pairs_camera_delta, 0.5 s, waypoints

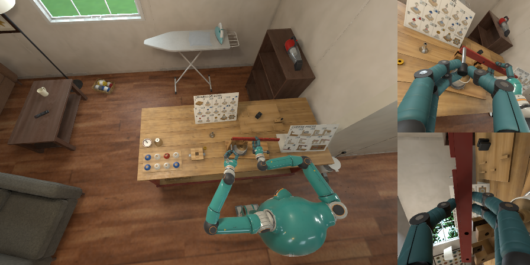R 454 58 1322, 2 -76 65, -2 65 76, 21, tips 0 -19 145, 12 19 146, -12 19 146. L 239 144 1194, 24 -60 77, 87 -22 -44, 7, tips 0 13 145, 12 -12 146, -12 -10 146. Base. Camera 2351, 1 -42 -91

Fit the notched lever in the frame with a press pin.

R: position x=+0 y=+1 z=+6 rotation rx=+1.0 ry=+0.8 rz=+0.7 grip=-15 thumb thumb_x=+0 thumb_y=+24 thumb_z=-11 index index_x=+0 index_y=-21 index_z=-9 middle middle_x=+0 middle_y=-19 middle_z=-8 | L: position x=+0 y=+0 z=+0 grip=-7 thumb thumb_x=+0 thumb_y=-19 thumb_z=-9 index index_x=+0 index_y=+17 index_z=-9 middle middle_x=+0 middle_y=+16 middle_z=-7 | base forward=+0 left=+0 turn_left=-0.1
